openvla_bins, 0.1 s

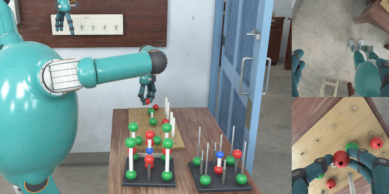R 3 17 1647, -1 94 35, 54 -29 79, 23, tips 0 -21 145, 12 19 147, -12 20 147. L -398 -332 1705, 0 94 34, 61 27 -75, 126, tips 0 75 145, 12 -74 147, -12 -74 147. Base. Camera 657, 1 -94 -34

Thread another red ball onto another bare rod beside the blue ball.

136 129 111 128 131 129 17 128 128 128 128 128 128 128 128 128 128 128 128 128 128 128 255 128 128 128 128 128 128 128 128 128 128 128 128
